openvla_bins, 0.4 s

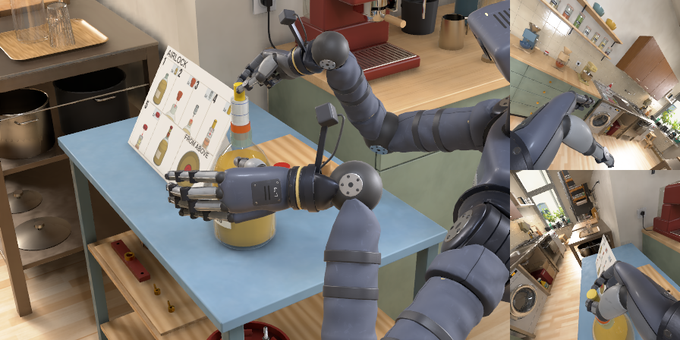R -29 -178 1649, -78 58 21, -13 -48 87, 9, tips 15 30 124, 15 62 125, 7 45 62, -10 42 56, -22 42 51. L -69 2 1142, -61 -16 78, 79 -22 57, 96, tips 15 12 123, 21 -106 124, 4 -106 125, -13 -107 122, -28 -104 102. Base. Camera 1799, -3 -87 -49

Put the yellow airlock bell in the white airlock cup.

128 138 133 128 128 128 0 128 128 128 128 128 128 128 128 128 128 128 128 128 128 128 128 128 128 128 128 128 255 128 128 128 128 128 128 128 128 128 128 128 128 128 128 128 128 128 128
